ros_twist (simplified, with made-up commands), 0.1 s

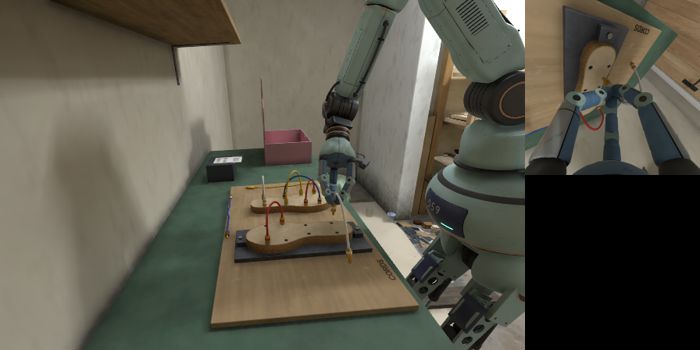R 405 68 117, 24 63 -74, 14 73 67, 0, tips 0 -8 146, 8 1 148, -6 1 149. Base. Camera 593 605 393, -4 -93 -36, -100 6 -5

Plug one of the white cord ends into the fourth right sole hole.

twist: {linear: {x: 0.004, y: -0.004, z: -0.041}, angular: {x: 0.02, y: 0.04, z: -0.01}}
gripper: {position: 0.002}
thumb: {thumb_x: 0.000, thumb_y: 0.000, thumb_z: 0.000}
index: {index_x: -0.010, index_y: -0.005, index_z: -0.010}
middle: {middle_x: 0.010, middle_y: -0.005, middle_z: -0.010}
cmd_vel: {linear: {x: 0.000, y: 0.000}, angular: {z: 0.00}}
